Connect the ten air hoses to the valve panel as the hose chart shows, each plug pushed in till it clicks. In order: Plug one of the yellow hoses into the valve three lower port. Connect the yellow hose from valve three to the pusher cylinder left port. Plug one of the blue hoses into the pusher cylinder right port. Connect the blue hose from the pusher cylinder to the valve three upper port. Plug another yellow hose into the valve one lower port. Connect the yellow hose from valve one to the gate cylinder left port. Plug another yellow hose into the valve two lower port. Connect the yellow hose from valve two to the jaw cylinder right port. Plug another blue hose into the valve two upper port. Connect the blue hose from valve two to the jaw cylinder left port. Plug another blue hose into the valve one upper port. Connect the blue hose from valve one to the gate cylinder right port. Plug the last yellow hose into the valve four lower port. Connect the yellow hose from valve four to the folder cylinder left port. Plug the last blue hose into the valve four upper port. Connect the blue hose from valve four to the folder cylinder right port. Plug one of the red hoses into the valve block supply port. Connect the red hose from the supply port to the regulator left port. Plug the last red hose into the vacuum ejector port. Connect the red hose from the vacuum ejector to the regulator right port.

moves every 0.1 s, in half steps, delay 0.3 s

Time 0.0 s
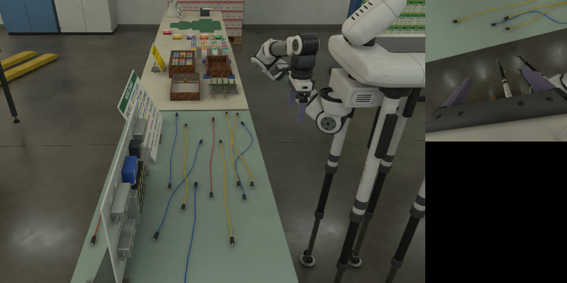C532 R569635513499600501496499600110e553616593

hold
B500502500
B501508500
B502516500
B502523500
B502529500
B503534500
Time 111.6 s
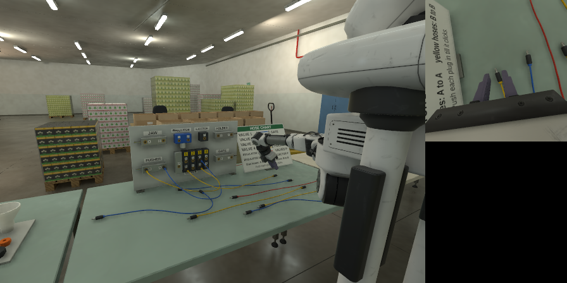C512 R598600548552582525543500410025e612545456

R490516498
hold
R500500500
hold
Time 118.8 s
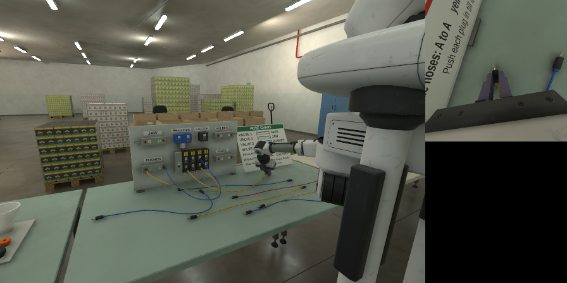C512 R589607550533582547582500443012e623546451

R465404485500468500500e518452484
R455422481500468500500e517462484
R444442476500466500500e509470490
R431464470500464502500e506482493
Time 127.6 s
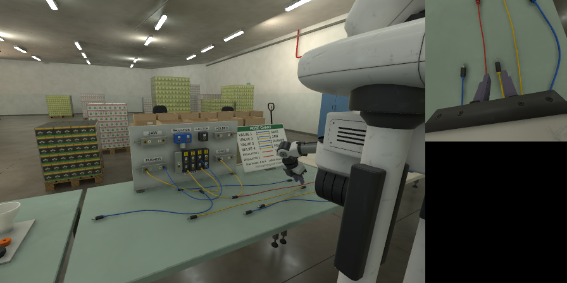C512 R621606507551582527547500412025e653539428

hold
hold
hold
R500500502
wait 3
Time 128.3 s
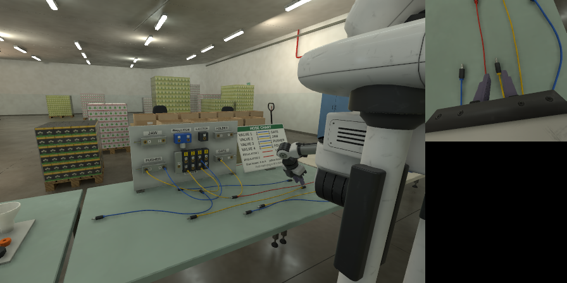C512 R621606507551582527547500412025e653540429

R516510504
R530522505
R528532505
R517536504
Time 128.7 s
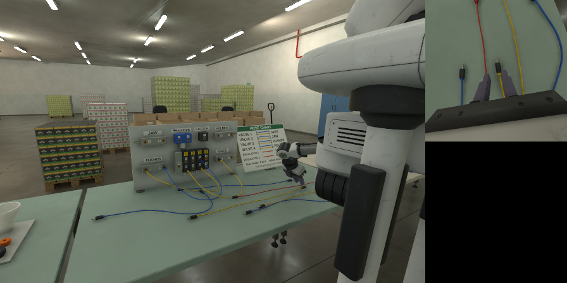C512 R623608508551582527547500412025e653540428

R508526502
hold
hold
R502500500500500500475
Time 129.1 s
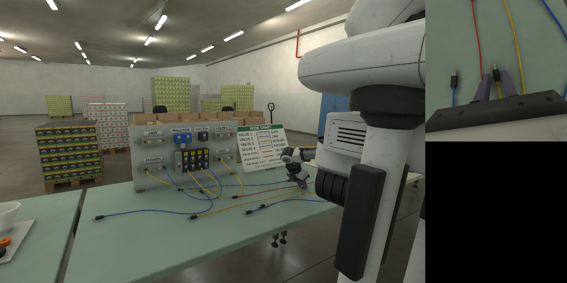C512 R627613508551582527547500412025e654544427

hold
hold
R500498500
hold
hold
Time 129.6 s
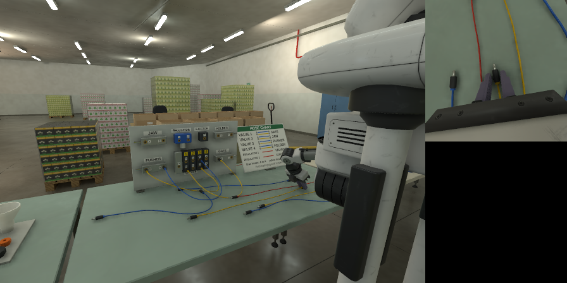C512 R627613508551582527547500412013e654544427

R500500500
hold
hold
R491478496500498500500e500482498
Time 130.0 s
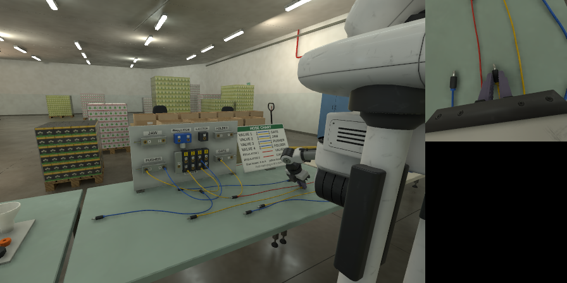C512 R627613508551582527547500412012e654544427

R480452491500494500500e499466498
R471426484500490500500e502456490
R464414481500488500500e503452486
R460408480500488500500e499448489
R454410478498486500500e494450492
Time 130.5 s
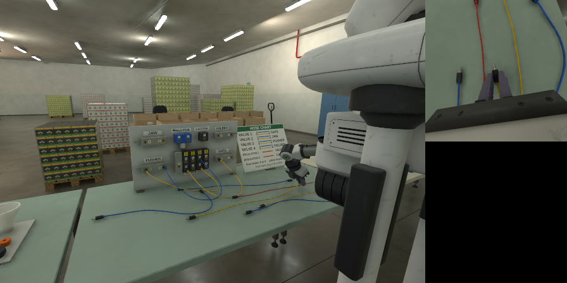C512 R623604506550582529551500414012e655538426

R441420479498482500500e490458498
R425436479500476500500e486466505
R410458482500470500500e480476516
R400480481500466500500e475488525
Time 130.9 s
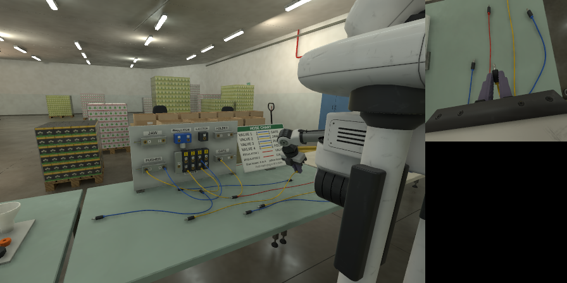C512 R612584501546582535560500420012e654527424

R395492482500464500500e472494530
R395494482500464500500e467496533
R395496482500464502500e465500534
R393496481500464502500e462500536
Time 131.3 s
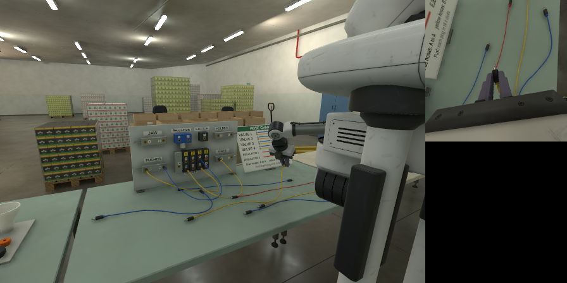C512 R590578497536582545578500438012e648523429

R393496481500464500500e458498537
R393496481500464500500e453498538
R393496481500464502500e452498535
R395496482500464502500e450502535
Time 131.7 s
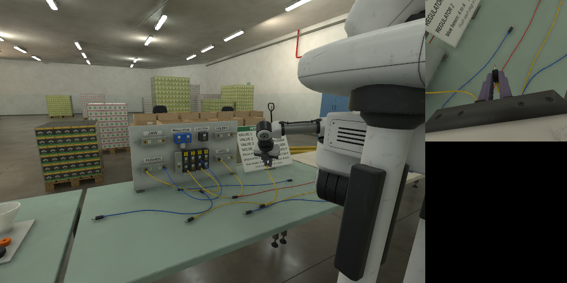C512 R567577493523582553592499461012e640523437

R393498481502464500500e448502534
R393498481502464500500e444502533
R393498483500464500500e440504532
R392498485500464502500e439508530
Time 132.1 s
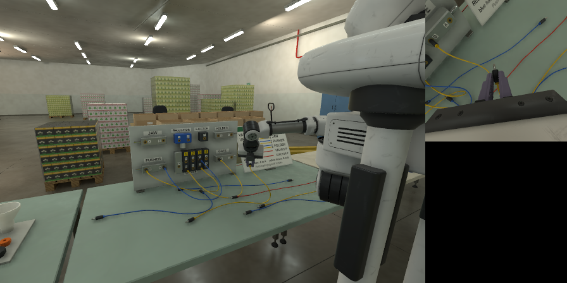C512 R543577489508581558599500488012e628523445

R392502494500464502500e437508528
R392506504500466500500
R394512519500468500500
R399518532500472502500
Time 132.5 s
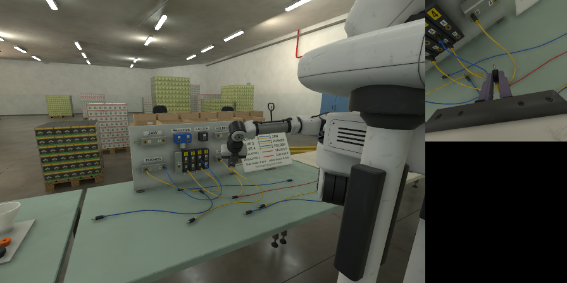C512 R519576487492581557599500515012e614524452

R404522544500474502500e435524519
R410526554502476500500e436522515
R419532560502482500500e439532514
R431540561500486500500e439540512
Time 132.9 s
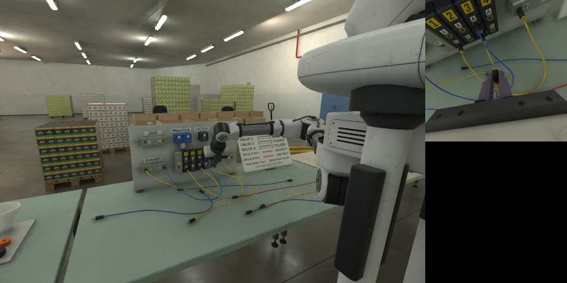C512 R497580493479582554593500536012e599529457

R452544552500490500500e455534507
R471540540
R488522524
hold
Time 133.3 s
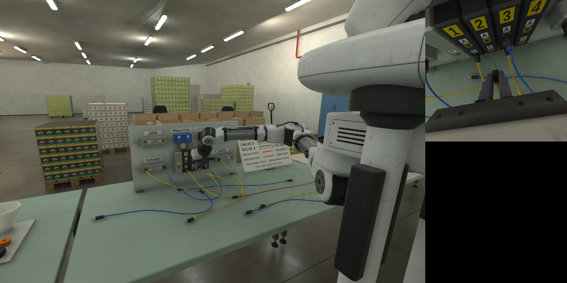C512 R482588505474582551589500546012e586536459

R502500500
hold
hold
hold
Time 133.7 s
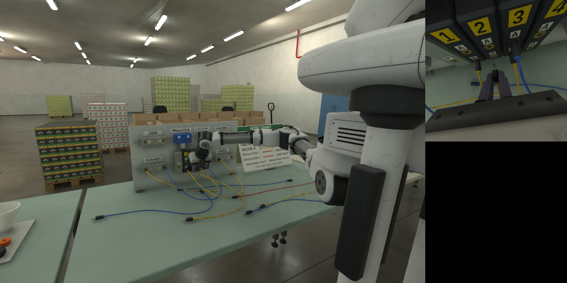C512 R480590508473581551588500547012e584538460

R497500512501500502500
R493500521
R490502524
R488500522
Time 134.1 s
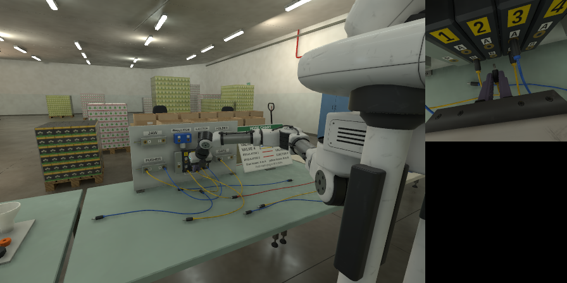C512 R480590510473581552588500547012e584539460

R492500515
hold
hold
hold
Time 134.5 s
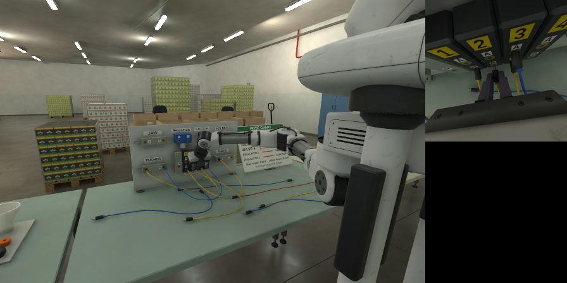C512 R478591514473581551589500547012e581540460

R493498511
R489500518502502500500
R488500522504502501500
R488502522505500503500
